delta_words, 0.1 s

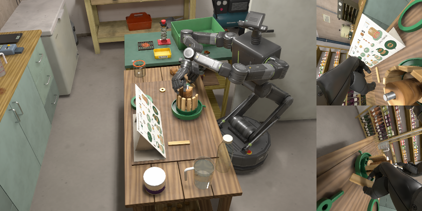R 172 1145 1555, -45 88 -13, 27 -1 -96, 10, tips 16 28 125, 15 63 125, 6 45 65, -10 42 58, -21 41 53. L 98 1057 1339, 23 86 -46, 90 0 44, 17, tips 15 -24 125, 15 -69 125, 7 -43 74, -10 -40 66, -21 -39 60. Base. Camera 1286, -2 66 75, 100 4 0

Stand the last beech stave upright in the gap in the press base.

R right 2 up 2 near 5 tipleft 1 close 10t500507498i501493498m500500500r500500500l500500500 L left 2 down 4 near 5 tipaway 1 ccw 1 tipleft 1 close 1t500500500i499501500m500500500r500499499l500499499 B500500500
